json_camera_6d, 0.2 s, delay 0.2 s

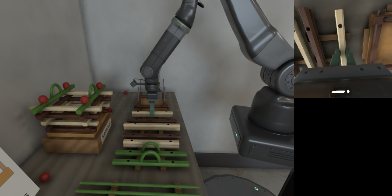R 25 69 735, 1 91 41, 5 -41 91, 17. Base. Camera 397, -1 -92 -40
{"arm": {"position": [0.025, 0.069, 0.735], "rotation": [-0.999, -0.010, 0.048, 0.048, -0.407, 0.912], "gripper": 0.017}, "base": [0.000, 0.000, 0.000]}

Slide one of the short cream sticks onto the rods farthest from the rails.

{"arm": {"position": [0.025, 0.042, 0.725], "rotation": [-0.999, -0.010, 0.048, 0.048, -0.407, 0.912], "gripper": 0.009}, "base": [0.000, 0.000, 0.000]}
